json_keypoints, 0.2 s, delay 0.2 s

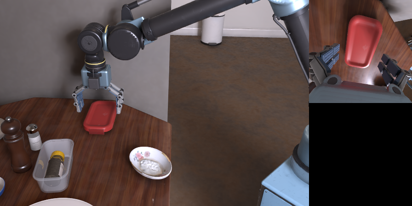R 822 520 54, 0 0 -100, -71 -70 0, 120. Camera 29 980 645, 63 -56 -53, -66 -75 0
{"arm": {"points": [821.0, 519.6, 174.1, 871.2, 568.9, 54.3, 771.8, 470.3, 53.9]}}

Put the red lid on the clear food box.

{"arm": {"points": [821.9, 519.8, 140.8, 870.5, 567.5, 21.0, 774.2, 472.0, 20.7]}}
